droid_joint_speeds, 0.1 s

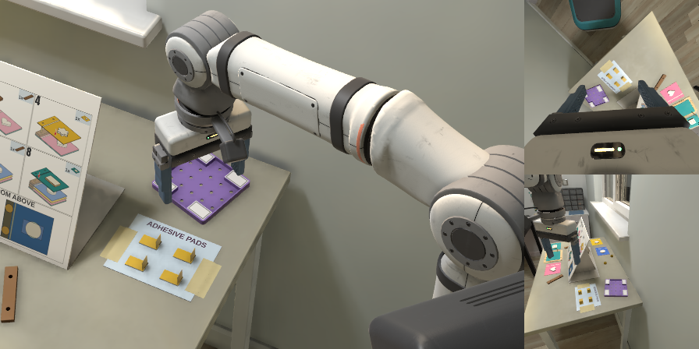R joints -16 0 104 0 76 17, 450 113 1097, 0 0 -100, 1 100 0, 96. Torso joints 401. Camera -157 452 1933, 53 -38 -76, -51 -86 7

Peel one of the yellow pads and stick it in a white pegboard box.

[-0.01, 0.20, 0.15, 0.00, -0.33, 0.51, 0.49, 0.000]
